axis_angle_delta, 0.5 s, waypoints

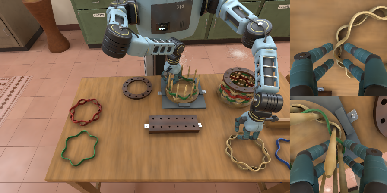R 242 -20 65, -2 -2 -100, -67 -74 3, 16, tips 18 -16 131, 19 17 131, -19 17 130, -19 -16 131. L 613 200 38, 0 -1 -100, 98 -21 0, 19, tips 19 17 131, 19 -18 131, -19 -17 131, -19 17 131. Base. Camera 894 -263 742, -64 9 -76, 20 98 -5

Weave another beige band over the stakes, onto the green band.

right position: 0.1 0.0 5.3; rotation: 0.77 -0.64 -0.01 1.5; gripper: 3.2; thumb: 0.0 -0.8 0.0; index: 0.0 0.7 0.0; middle: 0.0 0.7 0.0; ring: 0.0 -0.9 0.0
left position: 0.1 0.0 -1.0; rotation: 0.62 -0.78 -0.05 0.2; gripper: 0.0; thumb: 0.0 -0.7 0.0; index: 0.0 0.7 0.0; middle: 0.0 0.7 0.0; ring: 0.0 -0.7 0.0
base: 0.0 0.0 0.0
